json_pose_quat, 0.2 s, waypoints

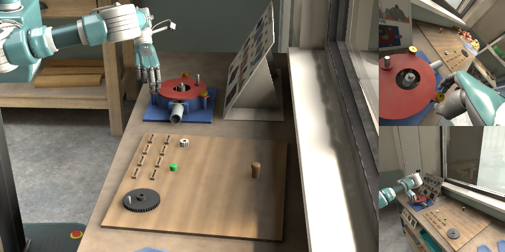R 456 76 76, -1 1 -100, 26 -97 -1, 33, tips 15 23 125, 24 71 125, 6 71 125, -10 40 65, -22 39 60. Base. Camera 620 -1741 906, -2 88 -47, 100 1 -3
{"arm": {"position": [0.456, 0.076, 0.076], "rotation": [0.004, -0.991, -0.132, 0.005], "gripper": 0.033, "thumb": [0.015, 0.023, 0.125], "index": [0.024, 0.071, 0.125], "middle": [0.006, 0.071, 0.125], "ring": [-0.010, 0.040, 0.065], "little": [-0.022, 0.039, 0.060]}, "base": [0.000, 0.000, 0.000]}

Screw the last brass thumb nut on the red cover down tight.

{"arm": {"position": [0.456, 0.077, 0.076], "rotation": [0.001, -0.970, -0.242, 0.002], "gripper": 0.034, "little": [-0.021, 0.039, 0.060]}}
